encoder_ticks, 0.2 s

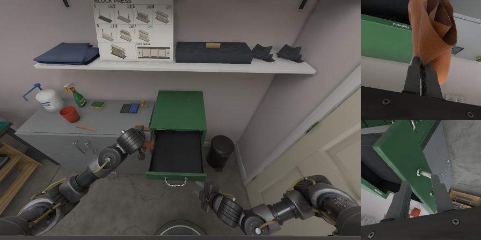R joints 35 33 -119 119 54 -55 -21, 331 -86 917, 57 41 -72, -82 18 -55, 32. L joints 23 26 -44 120 0 -88 49, 549 187 1073, 71 5 -71, -2 100 5, 5. Torso joints 943. Base. Head 0 48. Camera 129 1 1637, 67 0 -74, 0 -100 0
2441,2425,689,3407,2661,1426,1814,32,2305,2348,1551,3419,2045,1042,2601,5,943,0,0,2048,2049,2595

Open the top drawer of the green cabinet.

2523,2516,663,3471,2503,1427,2029,32,2354,2280,1536,3357,2033,1029,2588,7,943,0,0,2048,2049,2595
